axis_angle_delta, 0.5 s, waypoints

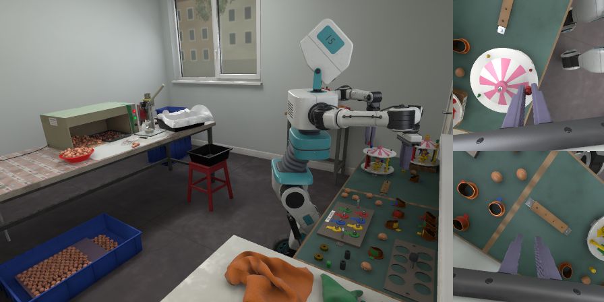R 440 -231 912, 0 0 -100, 8 100 0, 26. L 400 67 937, 1 1 -100, -99 10 -1, 14. Base. Camera -317 -1504 1448, -6 94 -33, 100 5 -4

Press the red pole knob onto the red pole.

right position: 0.0 0.0 0.0
left position: -1.1 -1.3 -2.4; rotation: -0.06 0.25 0.97 1.4; gripper: 0.0
base: 0.0 0.0 0.0
